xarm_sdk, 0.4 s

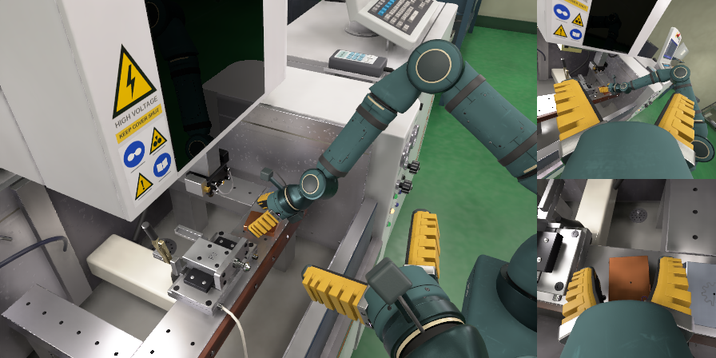R 679 -115 270, 72 19 -67, 26 -97 0, 70. L 349 237 679, 69 -72 -7, -66 -67 34, 87. Camera 298 544 1012, 36 -69 -63, -89 -46 -1
right.set_servo_cartesian([679.0, -115.0, 270.2, -180.0, -48.0, 15.0])
right.set_gripper_position(684)
left.set_servo_cartesian([349.2, 237.1, 679.1, 101.6, -69.6, 32.8])
left.set_gripper_position(848)

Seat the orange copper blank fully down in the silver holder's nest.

right.set_servo_cartesian([679.5, -115.7, 255.8, -180.0, -48.1, 15.0])
right.set_gripper_position(295)
left.set_servo_cartesian([349.5, 236.9, 679.1, 101.6, -69.6, 32.8])
